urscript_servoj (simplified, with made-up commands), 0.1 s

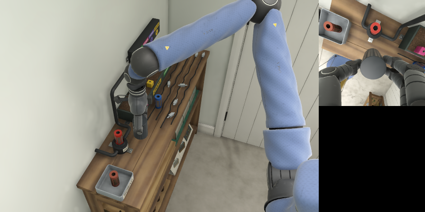R joints -21 132 32 119 -72 35 -138, 610 -409 176, 0 0 -100, 21 -98 0, 47, tips 0 -34 175, 15 36 178, -15 35 178. Torso joints 446. Base. Camera 361 301 1081, 16 -66 -73, -97 -23 -1
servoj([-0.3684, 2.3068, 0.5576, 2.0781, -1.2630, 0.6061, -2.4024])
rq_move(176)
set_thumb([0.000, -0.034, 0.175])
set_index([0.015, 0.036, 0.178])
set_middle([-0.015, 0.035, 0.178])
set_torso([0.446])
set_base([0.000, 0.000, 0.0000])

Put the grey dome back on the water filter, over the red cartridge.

servoj([-0.3972, 2.3702, 0.5745, 1.9892, -1.2692, 0.6521, -2.4489])
rq_move(201)
set_thumb([0.000, -0.006, 0.166])
set_index([0.015, 0.010, 0.171])
set_middle([-0.015, 0.010, 0.171])
set_base([0.000, 0.000, -0.0001])
